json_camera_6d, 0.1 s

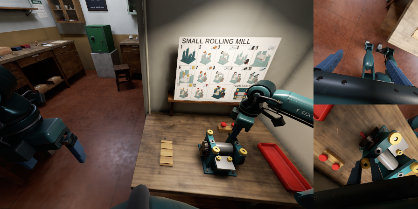R 336 121 506, 0 79 62, -59 50 -64, 22. L -251 139 292, 0 79 61, 99 -8 9, 110. Base. Camera 559, 0 -79 -61
{"right": {"position": [0.336, 0.121, 0.506], "rotation": [0.811, 0.360, -0.461, -0.585, 0.503, -0.636], "gripper": 0.022}, "left": {"position": [-0.251, 0.139, 0.292], "rotation": [-0.120, -0.605, 0.787, 0.993, -0.077, 0.093], "gripper": 0.110}, "base": [0.000, 0.000, 0.000]}

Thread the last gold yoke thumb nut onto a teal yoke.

{"right": {"position": [0.336, 0.121, 0.506], "rotation": [0.811, 0.360, -0.461, -0.585, 0.503, -0.636], "gripper": 0.037}, "left": {"position": [-0.251, 0.138, 0.292], "rotation": [-0.120, -0.605, 0.787, 0.993, -0.077, 0.093], "gripper": 0.110}, "base": [0.000, 0.000, 0.000]}
